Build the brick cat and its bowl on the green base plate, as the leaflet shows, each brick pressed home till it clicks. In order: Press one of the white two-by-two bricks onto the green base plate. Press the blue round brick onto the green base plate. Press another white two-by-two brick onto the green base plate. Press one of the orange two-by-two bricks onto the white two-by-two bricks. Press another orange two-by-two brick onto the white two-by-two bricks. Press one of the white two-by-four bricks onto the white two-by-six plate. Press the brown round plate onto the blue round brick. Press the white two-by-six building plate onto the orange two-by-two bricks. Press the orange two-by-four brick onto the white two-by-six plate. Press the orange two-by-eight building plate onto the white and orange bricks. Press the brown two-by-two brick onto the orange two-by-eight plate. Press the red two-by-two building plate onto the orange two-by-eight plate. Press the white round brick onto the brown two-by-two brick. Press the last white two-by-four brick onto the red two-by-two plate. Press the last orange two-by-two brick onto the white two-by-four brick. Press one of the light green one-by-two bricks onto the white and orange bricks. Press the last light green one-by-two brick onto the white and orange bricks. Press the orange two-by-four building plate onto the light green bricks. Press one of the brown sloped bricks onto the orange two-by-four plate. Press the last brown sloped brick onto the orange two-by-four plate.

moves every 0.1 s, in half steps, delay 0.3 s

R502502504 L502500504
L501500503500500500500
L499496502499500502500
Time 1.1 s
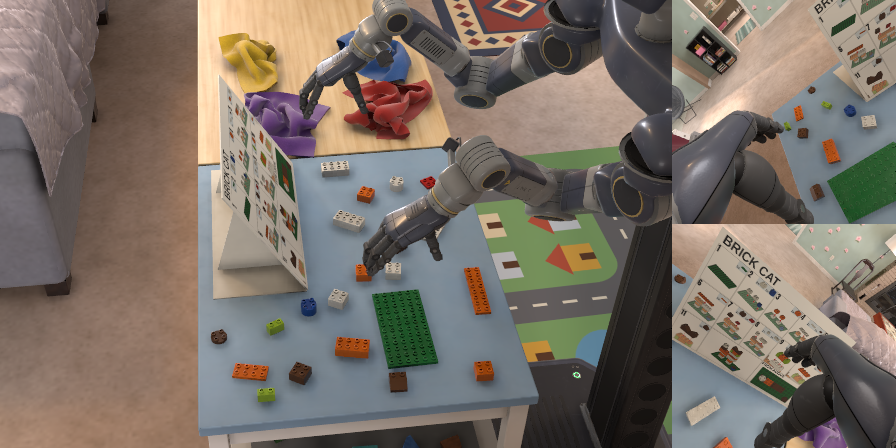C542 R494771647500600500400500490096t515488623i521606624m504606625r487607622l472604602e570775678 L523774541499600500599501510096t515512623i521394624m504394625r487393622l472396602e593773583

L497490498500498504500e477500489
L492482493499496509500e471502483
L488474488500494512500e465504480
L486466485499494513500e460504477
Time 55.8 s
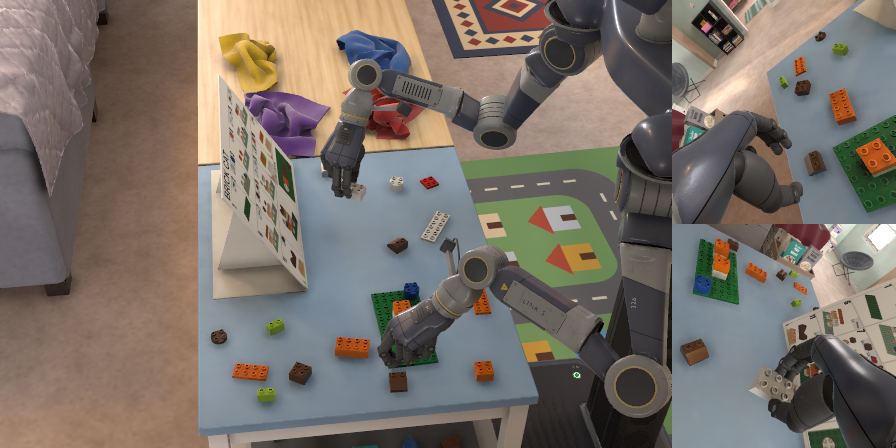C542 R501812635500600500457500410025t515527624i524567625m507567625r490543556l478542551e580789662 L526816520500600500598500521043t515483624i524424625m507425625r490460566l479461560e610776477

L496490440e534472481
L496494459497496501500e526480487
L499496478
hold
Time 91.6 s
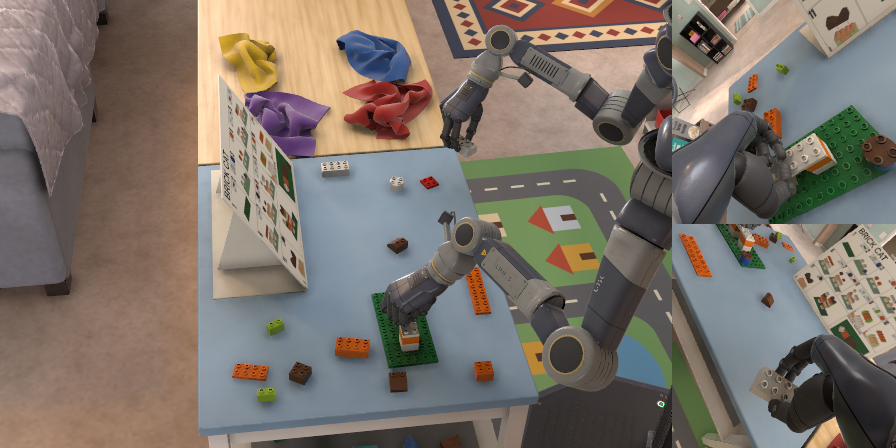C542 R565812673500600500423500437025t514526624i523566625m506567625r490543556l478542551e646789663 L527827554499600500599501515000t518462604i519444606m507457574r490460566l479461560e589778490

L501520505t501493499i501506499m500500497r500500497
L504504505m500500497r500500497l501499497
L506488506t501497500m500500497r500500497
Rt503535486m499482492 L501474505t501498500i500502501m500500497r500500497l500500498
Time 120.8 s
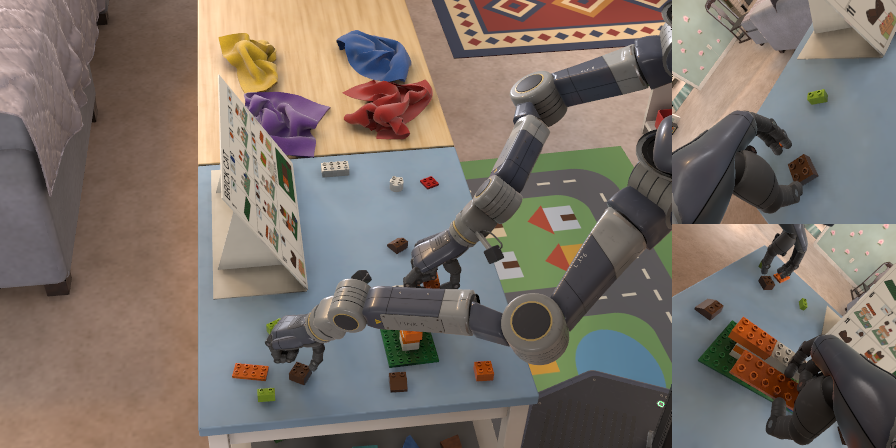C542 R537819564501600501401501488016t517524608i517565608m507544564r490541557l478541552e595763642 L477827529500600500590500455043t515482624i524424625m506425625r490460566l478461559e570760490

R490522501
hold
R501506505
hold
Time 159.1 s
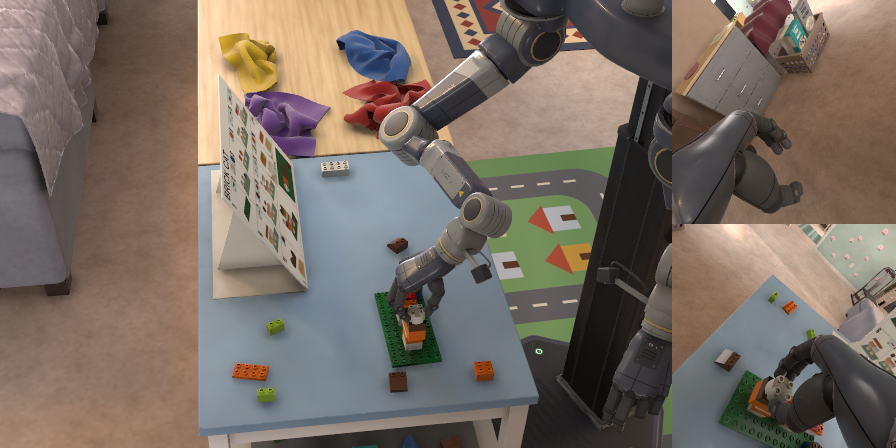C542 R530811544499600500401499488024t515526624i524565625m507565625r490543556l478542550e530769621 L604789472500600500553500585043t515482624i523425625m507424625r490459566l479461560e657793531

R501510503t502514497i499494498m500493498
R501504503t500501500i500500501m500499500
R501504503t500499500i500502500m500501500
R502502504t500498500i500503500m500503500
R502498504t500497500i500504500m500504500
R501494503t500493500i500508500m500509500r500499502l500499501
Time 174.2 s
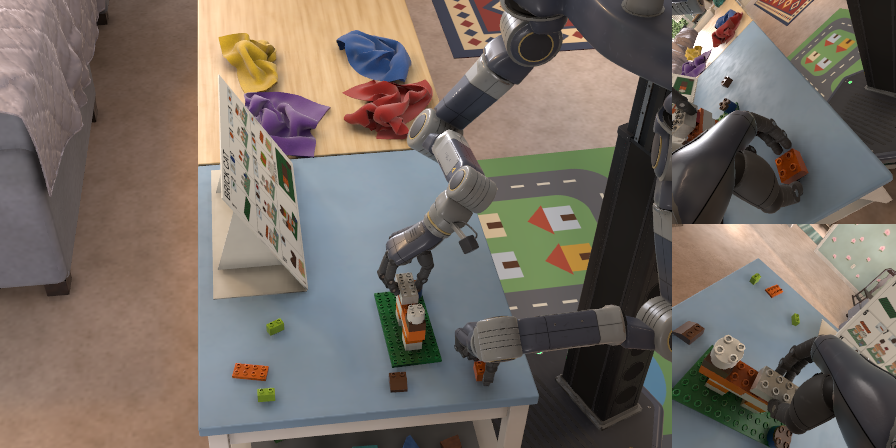C542 R527814564500600499401499486025t515526624i524566625m507566624r490543556l478542551e546786644 L562834530500600500507500400043t515482624i523425625m507424625r490459566l479461560e634791514

Rt500499500i500499500m500499500
Rt500499500i500501500m500501500 Lt500496500i500505500m500505500
Rt500498500i500503500m500503500 Lt500496500i500505500m500505500
Rt500497500i500504500m500504500 Li500505500m500505500
Rt500493500i500508500m500508500r500499502l500499501 Lt500497500i500505500m500505500
Rr500498504l500498505 Lt500501500i500501500m500506500
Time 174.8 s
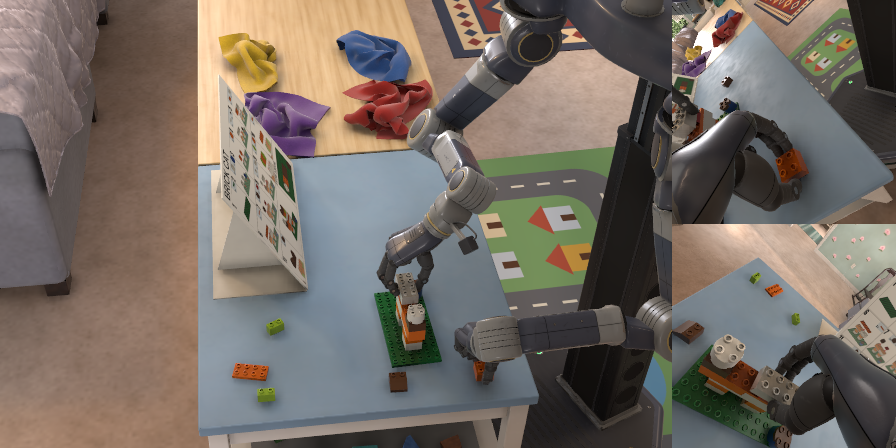C542 R527816564500600500401500486029t515523624i524568625m507568625r490543556l478542551e546787644 L561835530500600500507500400034t515478624i523430625m507429625r490459566l479461560e634791514

Rt500497500i500504500m499504500r500499503l500499504 Lt500495499i500503499m500503499
Rr500499506l501498504 Lt501483496i499508498m499506497r500500497l500500498
Rm499500501l501499504 Lt502472492i499512496m499510495
R501500503r500499505l501499504 Lt503471491i498513496m499512495r500500497l501500497
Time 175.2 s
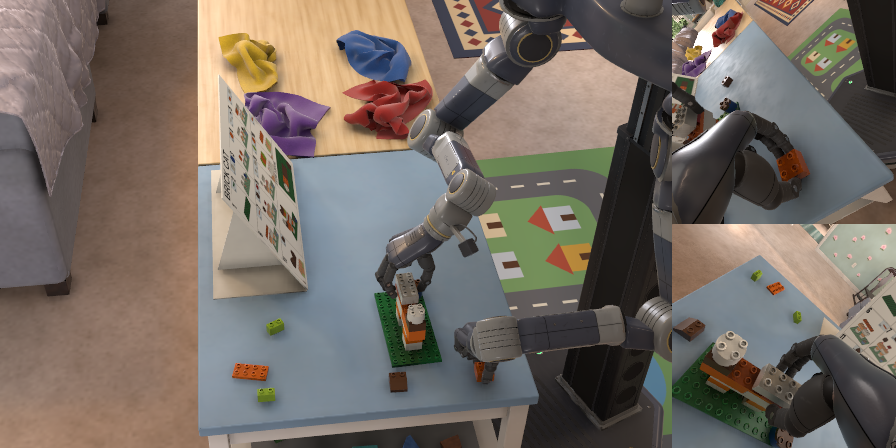C542 R527816564500600500401500486042t515518624i524575625m507575625r490542558l478541552e546787644 L562834530500600500507500400029t515478624i524433626m507434626r490459566l479461560e634791514

R501494503r500500502 Li498515496m499513495r500500497
R501492503r500500502 Lr500500497l501499498
R501494503r500500501l500500501 Li498515495r500500497l501500498
R501496503 L498490503500496500500r500500497l500500498
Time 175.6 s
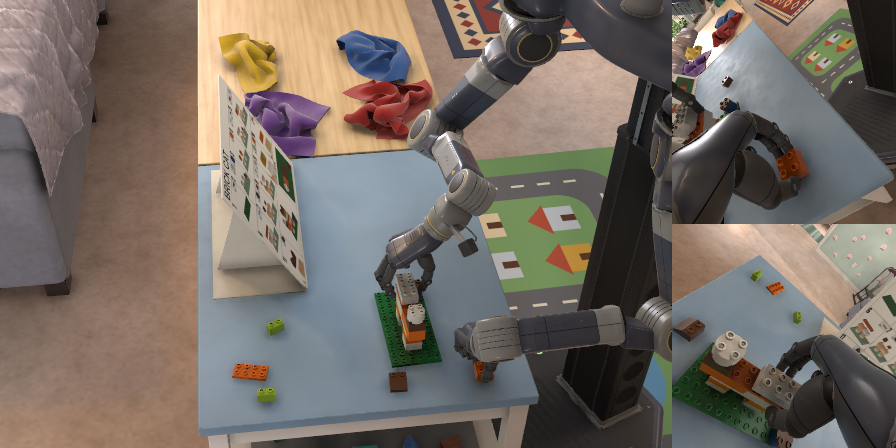C542 R527816564500600500401500486043t515518624i524576625m506576626r490540565l479539558e546787644 L561834530500600500507500400026t515475624i523434625m506434625r490459563l479461557e634791514

R501496503 L495470509500490500500
R499484502 L490446513500486500500t503472491r500499497l500500498
R496464500500498500500e474482485 L485424517500480500500
R472460488500490500500e463474488 L481410521500472500500m500513495l500499498
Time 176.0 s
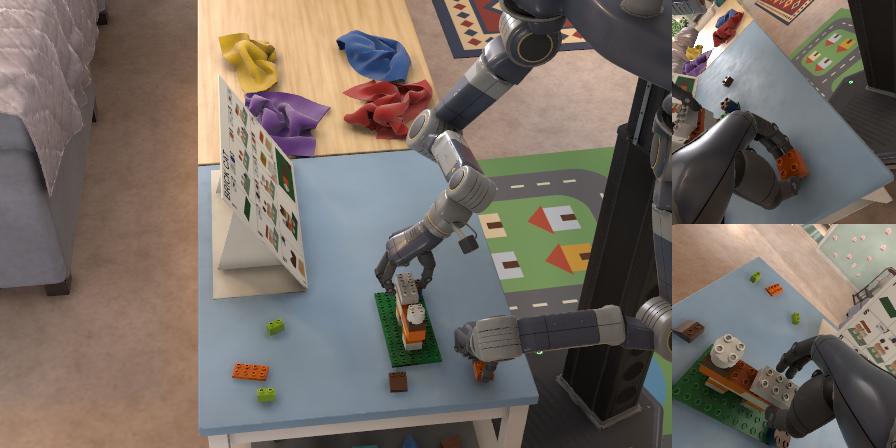C542 R527814564500600500401500486043t515518624i524576625m506576626r490540566l479539559e546786643 L561832530500600500509500400026t515475624i523435625m506435625r490460559l479460554e634791514

R435474476500480500500e458468496 L479406525500468500500
R407490473500476500500e458466505 L473414531500462500500r499499499
R394498482497482501500e463468508 L464428537500452500500
R391500488497488501500e466468506 L459450543500444500500t502472491l500499499
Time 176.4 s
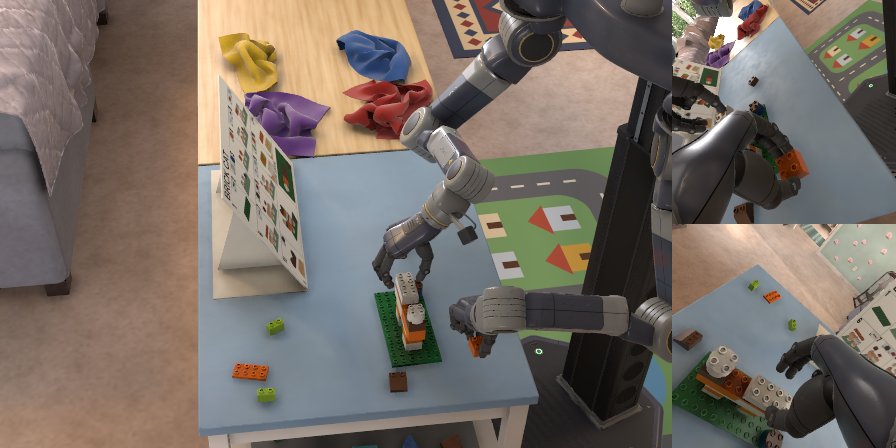C542 R524807563500600500402500482043t515518624i524576625m506576626r490540566l479539560e541783641 L558817534500600500524500403026t515475624i523435625m506435625r490459557l479460553e632790512

R392500490497490501500e468466500 L458472545502440501500
R391502492499490502500e469466494 L458488545502438501500
R391502492499492502500e470464487 L458498545500440500500
R391504492497490501500e470462485 L458502545499440502500
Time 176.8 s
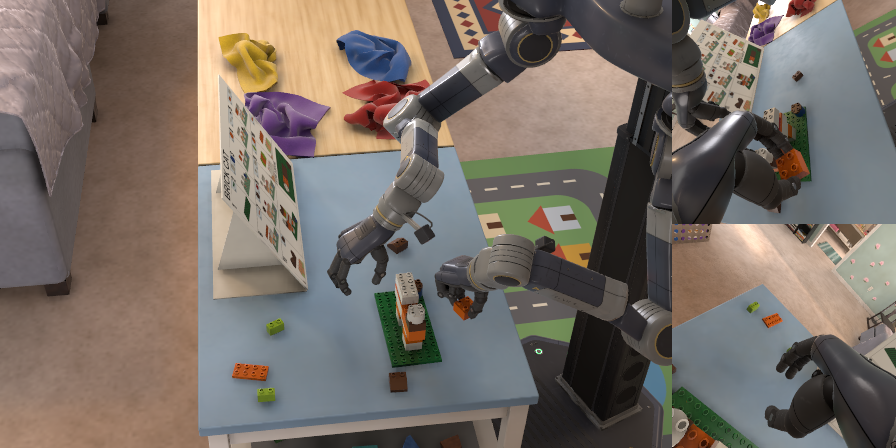C542 R502806557501600500405501469043t515518624i524576625m506576626r490540566l479539560e533776642 L550801541500600500556500417026t515475624i523435625m506435625r490458556l478459552e627790511

R391510496497488501500 L458504545499440502500
R409526509499484502500 L458504545500440500500
R442550528499478502500 L458504545500440500500
R469560533498480503500 L460508544499442502500
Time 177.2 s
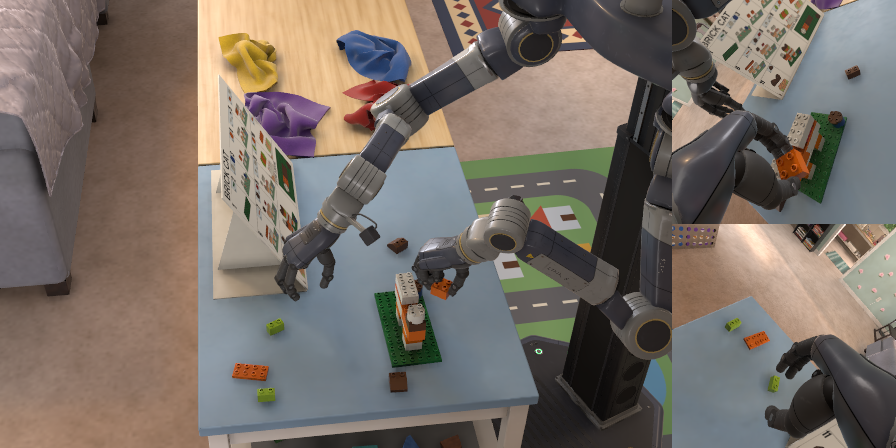C542 R475807555501600500408501460043t515518624i524576625m506576626r490540566l479539560e525767639 L539799551500600500590500456026t515475624i523435625m506435625r490458556l478458551e621791517

R490554522 L462516541499446502500
R501534510499498502500 L473524531499460502500
R502516504 L486530515500478500500e484496507
R502506501500500500500 L497526505
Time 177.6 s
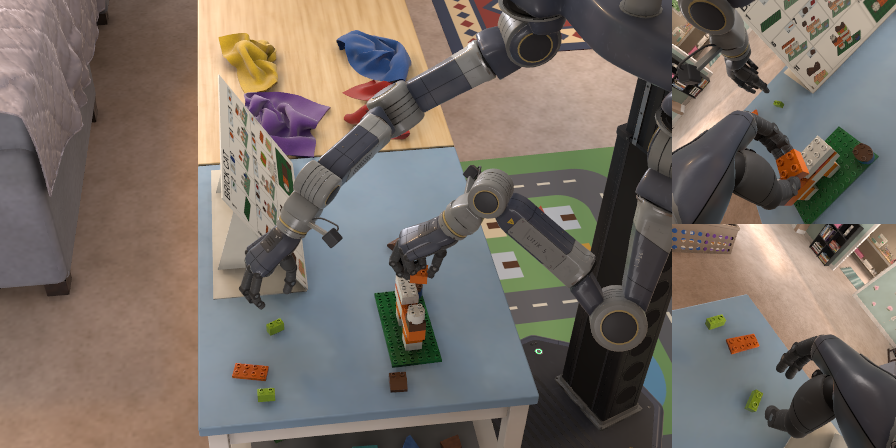C542 R463815558501600500414500449043t515518624i524576625m506576626r490540566l479539560e526768641 L531800560500600500600500494026t515475624i523435625m506435625r490458556l478458551e612790520

R503502499 L502514501
hold
hold
hold
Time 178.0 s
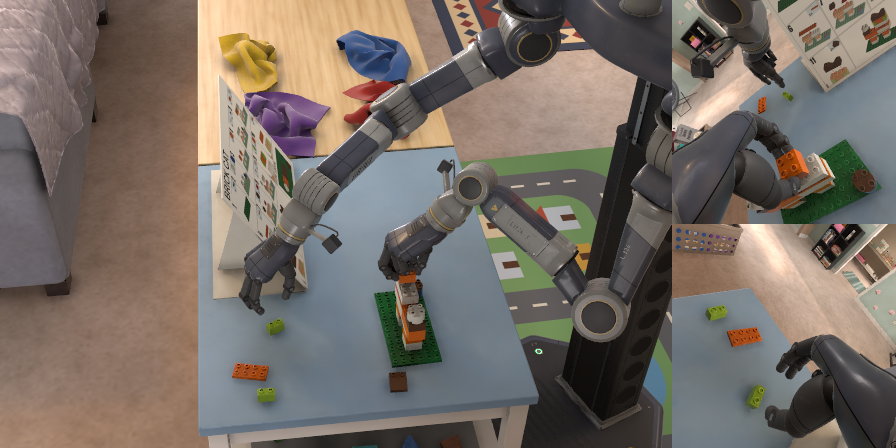C542 R463819560500600499415500448043t515518624i524576625m506576626r490540566l479539560e527769641 L526805564500600500599500514026t515475624i523435625m506435625r490458556l478458551e607789523

hold
hold
L503502499
hold
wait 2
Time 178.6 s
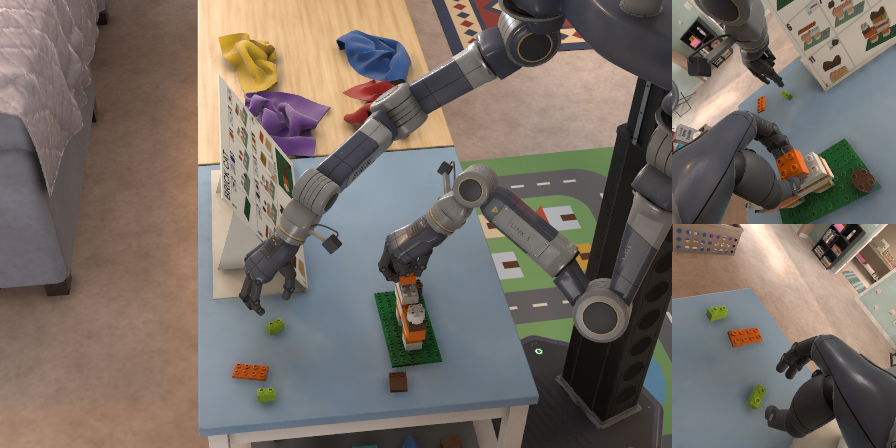C542 R463819559500600499415500448043t515518624i524576625m506576626r490540566l479539560e527769641 L526805564500600500599500514026t515475624i523435625m506435625r490458556l478458551e608790523

L505508499500498500500
L506514497
L504514498
L504512498
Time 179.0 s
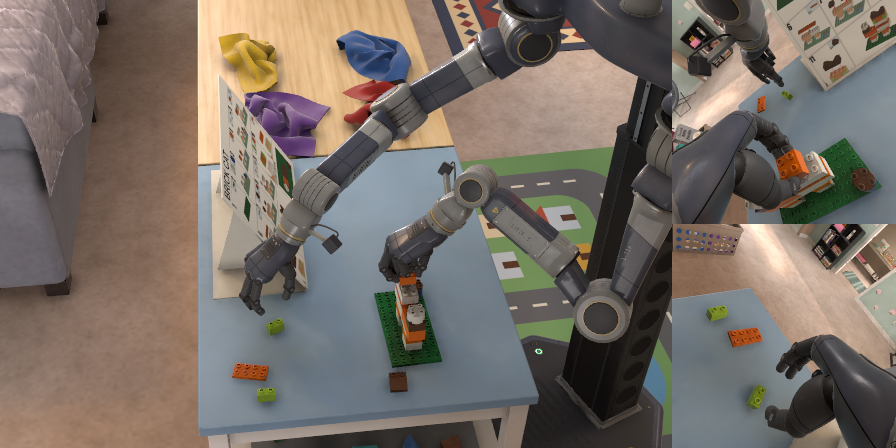C542 R463819559500600499415500448043t515518624i524576625m506576626r490540566l479539560e527769641 L527806564500600500599500514026t515475624i523435625m506435625r490458556l478458551e608790523

L503508499
hold
hold
hold
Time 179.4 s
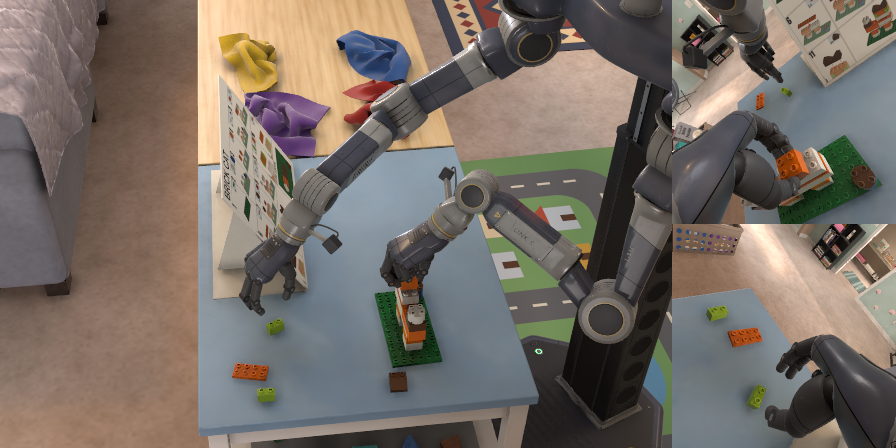C542 R463819559500600499415500448043t515518624i524576625m506576626r490540566l479539560e527769641 L527808563500600500599500515026t515475624i523435625m506435625r490458556l478458551e610791524

hold
L502508501
L502514501
L502516501
L502520501500500500500
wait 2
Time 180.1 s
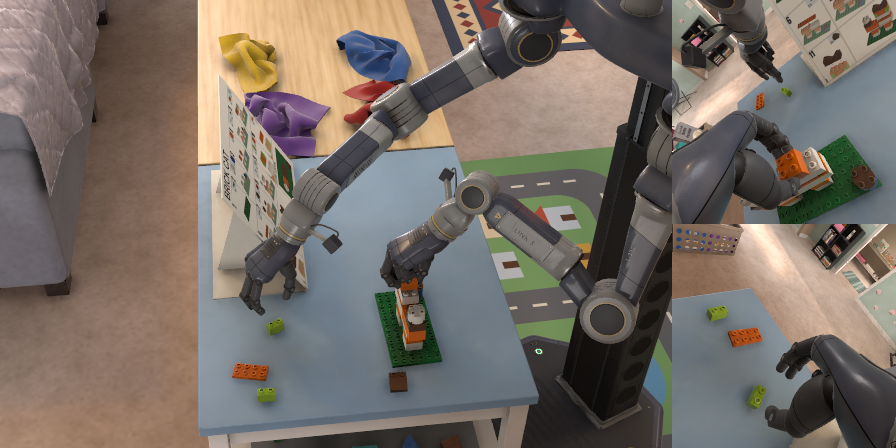C542 R463819560500600499415500448043t515518624i524576625m506576626r490540566l479539560e527769641 L527809563500600500599500515026t514476624i523435625m506435625r490458556l478458551e611791524

hold
Rt500499501i500502501m500500499
Rt500493502i498509502m499490495
Rt500483501i496519501m499477480
Rt500476499i493523499m500470462
Rt500477497i494520497m501479456
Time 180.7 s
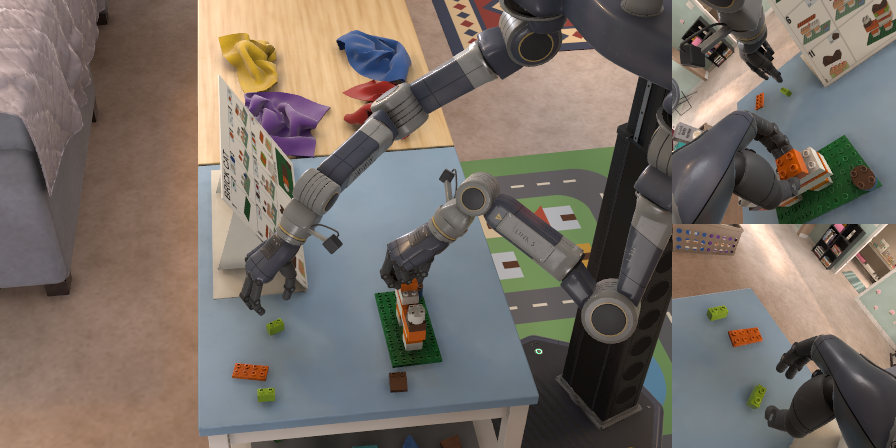C542 R463819559500600499415500448044t515517624i524577626m506575625r490540566l479539560e527769641 L527809563499600500599501515026t514476624i523435625m506435625r490458556l478458551e612791524

Ri495511497m501491474
Rm501499488
Rt500498500i499502499m500500496
hold
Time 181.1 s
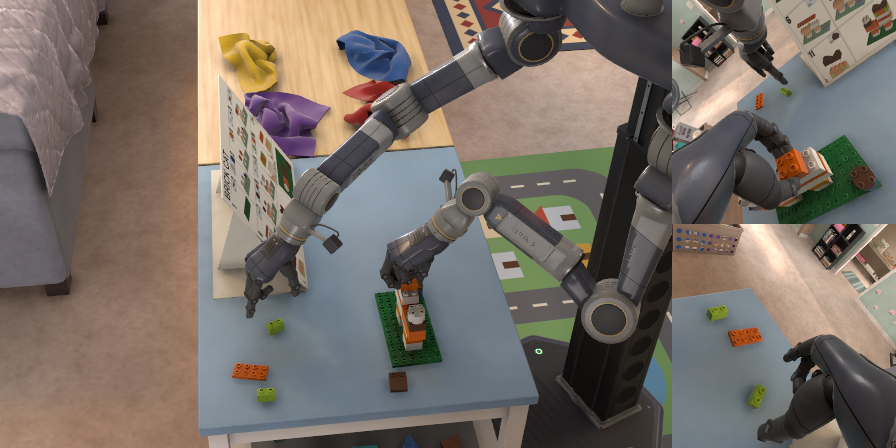C542 R463819560500600499415500448067t515492624i517603625m506544581r490540566l479539560e527769641 L527809563499600500599501515026t514476624i523435625m506435625r490458556l478458551e612791524

R500506500t500512502i500488502 L502514501t502481495i499509498m500508497r500499500
R500516500t500517502i500482502 L502508501t500495499i500502499m500502499r500499500
R501528498500498500500t500515501i500484501 L502504501t500501500i500499500m500499500r500501500
R501534498t500510500i500488500 L502502501t500502500i500498500m500498500r500501500
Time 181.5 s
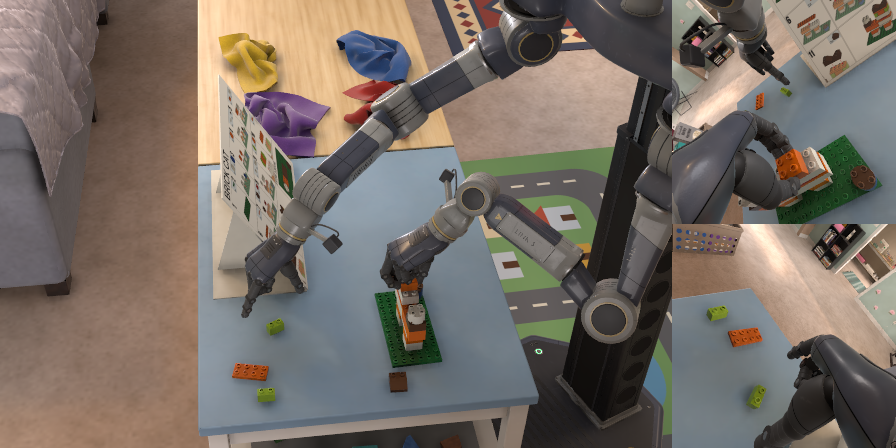C542 R463819560500600499415500448072t515487623i515606624m506543575r490540566l479539560e527769641 L527809563499600500599501515026t514476624i523435625m506435625r490458556l478458551e612791524

R502532501t500510500i500488500 L502500501t500503500i500497500m500497500
R503518502502500501500t500513500i500489500e498496496 L502498501t500504500i500494500m500493500r500500501l500500501
Rt500507500i500495500m500500499 L503488502t500506500i500492500m500492500r500500503l500501504
Rt500498500 L503468502t501503500r500501504l500501503
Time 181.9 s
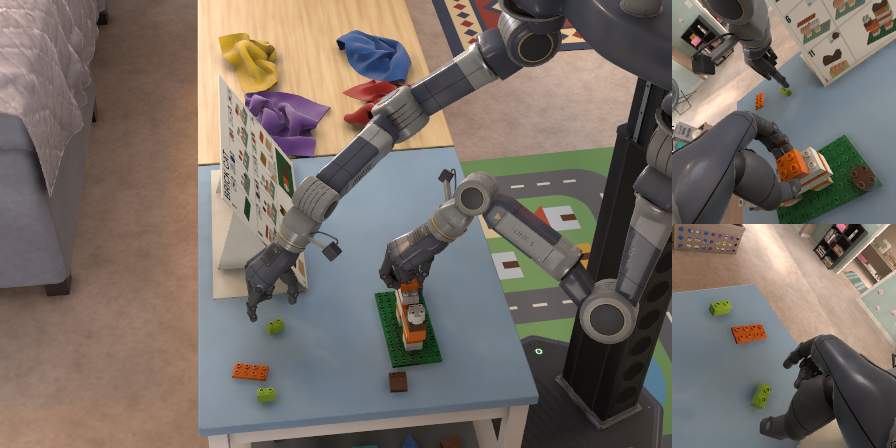C542 R463825559501600500415500447045t515505625i515587625m506543575r490540566l479539560e528770640 L527809563500600500599500515030t514478624i523434625m506433625r490458556l478458551e611791524

Rt500502500i500499500 L502452501r500501507l501502505
L500452500i501499500l501500503
Rm500500501 L502462501t500499500i501499500r500500504l500500503
Rt500507499i500493499m500501500 L502482501r500500502l500500502
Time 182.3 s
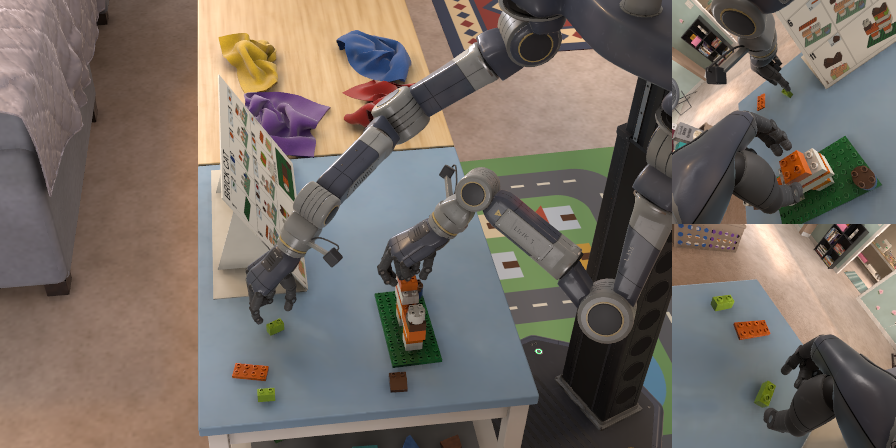C542 R463827559500600500415500447031t515514625i515577625m506543574r490540566l479539560e528770640 L527805563500600500599500515043t514483624i523426625m506425625r490459559l478459554e609790524

Rt501518496i502481496m500500497r500500497l500501498 Lr500500502
Rt500501500i500501500m500501500r500499500l501500500 L502500501
Rt500495501i499507501m500500501r500500501l500500501 Ll501500501
Rl500500501 L502502501
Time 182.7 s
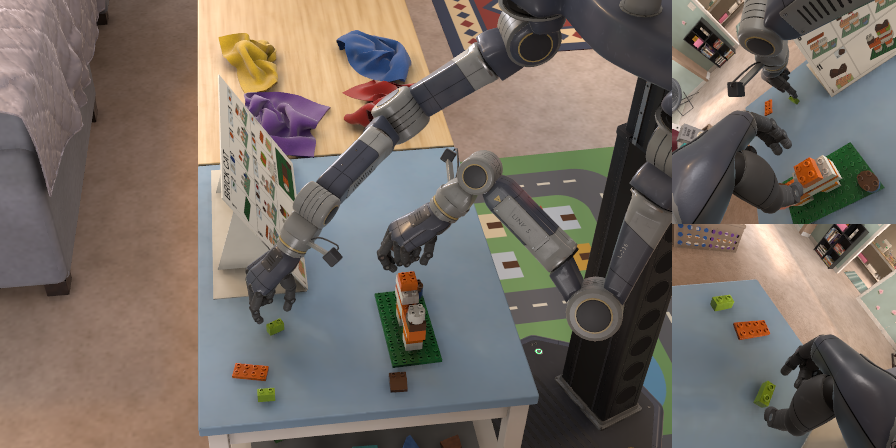C542 R463827559500600500415500447027t515517625i516575625m506543574r490540566l479539560e528770640 L527797563500600500599500515043t515483624i524424625m506425625r490459565l478460558e604788523

Ll501501501
R503500499 L502504501
hold
hold
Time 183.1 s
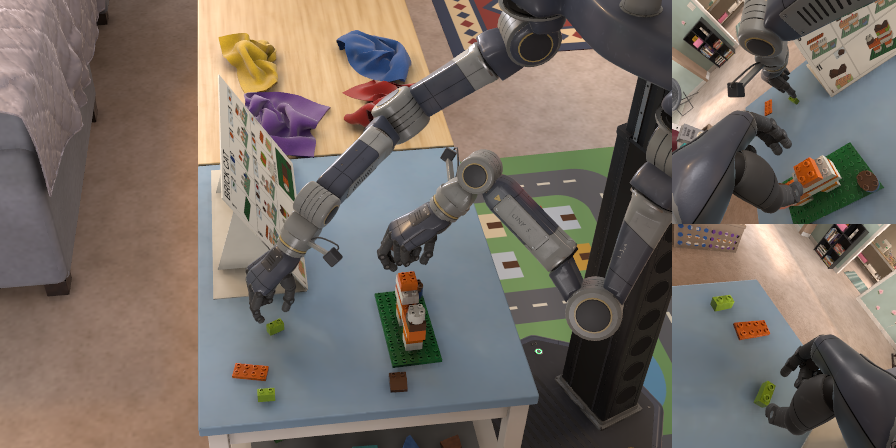C542 R463827559500600500415500447025t515519625i515575625m506544574r490540566l479539560e528770640 L527797563500600500599500515043t515482624i524424625m506425625r490459566l479460559e604788523

R502518501
R502536501
R503540499
R503532499497502501500
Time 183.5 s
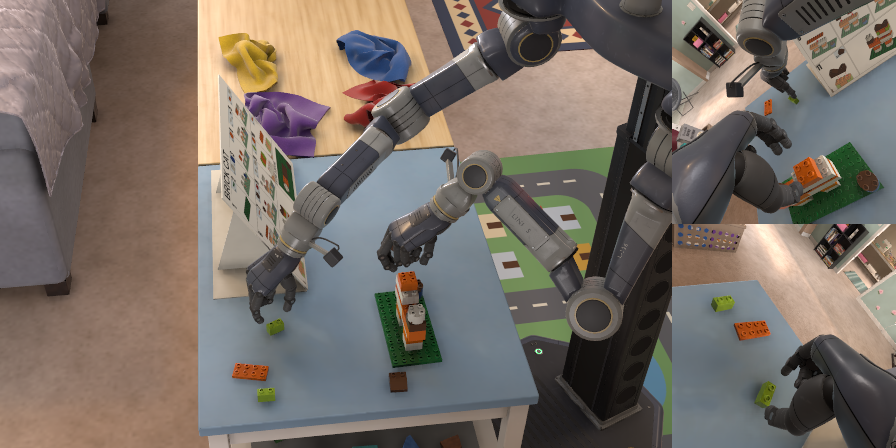C542 R464827559500600500415500447027t515518625i515576625m506544574r490540566l478539559e528770640 L527797563500600500599500515043t515482624i524424625m506425625r490459566l479461560e604788523

R504518500
hold
R501500503
hold
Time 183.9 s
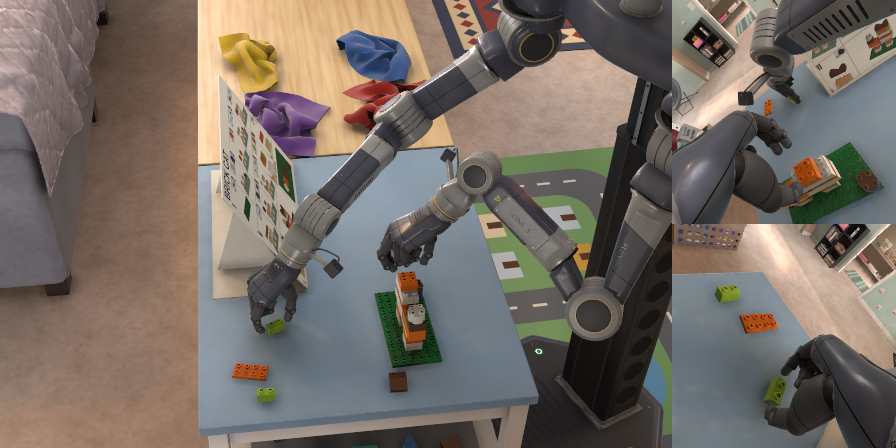C542 R464834559500600500415500448027t515518625i515576625m506544574r490540566l478539559e529772638 L527797563500600500599500515043t515482624i524424625m506425625r490459566l479461560e604788523

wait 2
Rt500507500i500495500
hold
Rt500507500i500495500
Rt500506500i500495500
